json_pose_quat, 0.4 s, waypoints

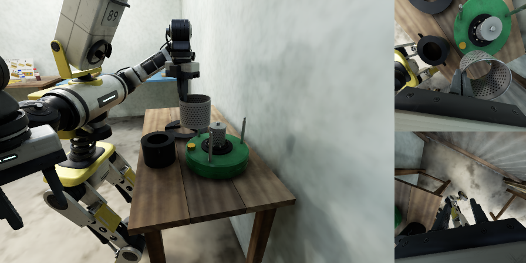R 229 -410 1056, 0 0 -100, -57 -82 0, 45. L 372 37 1107, 0 0 -100, 89 -46 0, 2. Base. Camera 504 -573 1290, -12 88 -45, 99 13 -1
{"right": {"position": [0.229, -0.410, 1.056], "rotation": [0.002, -0.955, 0.297, 0.000], "gripper": 0.045}, "left": {"position": [0.372, 0.037, 1.107], "rotation": [0.001, 0.854, 0.521, -0.003], "gripper": 0.002}, "base": [0.000, 0.000, 0.000]}

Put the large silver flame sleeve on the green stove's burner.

{"left": {"position": [0.446, 0.120, 1.079], "rotation": [0.001, 0.764, 0.645, 0.002], "gripper": 0.000}}
